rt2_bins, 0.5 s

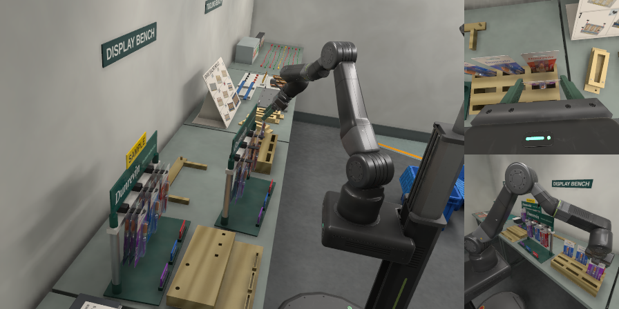R 488 -532 172, 57 1 -82, 2 -100 0, 76. Base. Camera 333 1250 880, 14 -87 -47, -97 -21 10

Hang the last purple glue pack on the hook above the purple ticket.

0 128 128 165 128 128 128 80 128 128 128
